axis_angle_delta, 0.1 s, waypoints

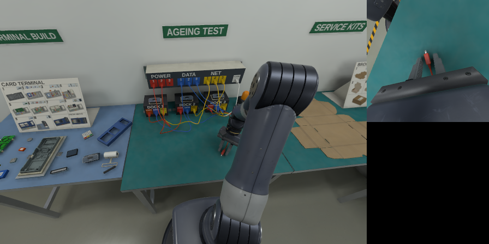R 380 -104 23, -26 23 -94, 67 74 0, 29. Base. Head -6 47. Camera 20 145 654, 68 -7 -73, -10 -99 0

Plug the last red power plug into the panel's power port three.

position: 0.0 0.0 -1.0; rotation: -0.13 -0.93 0.34 0.1; gripper: 0.0
base: 0.0 0.0 0.0
head: 0.5 -0.5
